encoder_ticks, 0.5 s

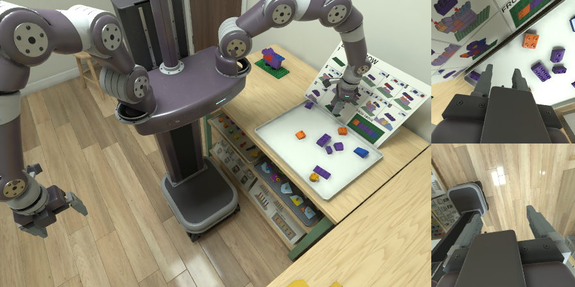R joints 60 11 42 93 0 34 -60, 239 -498 236, 0 0 -100, 0 -100 0, 94. L joints 59 52 28 66 -1 34 -15, 302 586 99, -1 0 -100, 69 -73 -1, 43. Torso joints 796. Base. Camera 654 -273 866, -51 32 -80, 55 83 -2
2732,2169,2526,3107,2048,2439,1364,94,2714,2639,2370,2800,2039,2435,1882,43,796,0,0,2048

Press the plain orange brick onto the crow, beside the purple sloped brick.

2733,2169,2526,3107,2048,2439,1364,94,2626,2802,2300,2650,2046,2492,2027,43,796,0,0,2048
